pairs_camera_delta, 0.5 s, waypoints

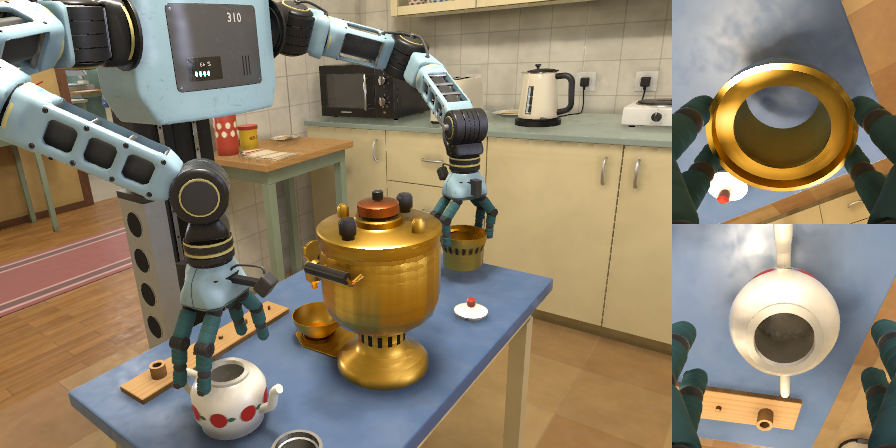R -147 169 672, 5 94 33, -43 32 -85, 112, tips 18 -64 131, 19 64 131, -19 64 131, -19 -64 131. L 263 20 1059, 7 94 32, 93 -17 31, 83, tips 19 49 131, 19 -51 131, -19 -50 131, -19 48 132. Base. Camera 476, -6 -94 -33

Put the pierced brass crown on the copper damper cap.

R: position x=+0 y=+0 z=+0 thumb thumb_x=+0 thumb_y=+0 thumb_z=-1 index index_x=+0 index_y=+0 index_z=+0 middle middle_x=+0 middle_y=+0 middle_z=+0 ring ring_x=+0 ring_y=+0 ring_z=+0 | L: position x=-81 y=-110 z=-148 rotation rx=+0.2 ry=-0.3 rz=+0.5 grip=-15 thumb thumb_x=-1 thumb_y=-18 thumb_z=+0 index index_x=+0 index_y=+29 index_z=-1 middle middle_x=+0 middle_y=+29 middle_z=-1 ring ring_x=+0 ring_y=-26 ring_z=-1 | base forward=+0 left=+0 turn_left=+0.0
